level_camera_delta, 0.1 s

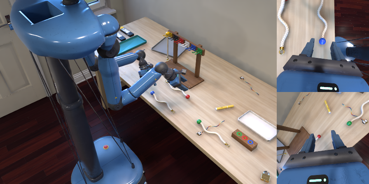R 207 1062 1240, 64 74 21, -2 28 -96, 55. L 3 1220 1434, 28 79 -54, -89 0 -46, 55. Base. Camera 1288, -5 66 75, 100 7 0

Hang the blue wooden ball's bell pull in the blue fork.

R500500500 L501507497500500500491 B500500500
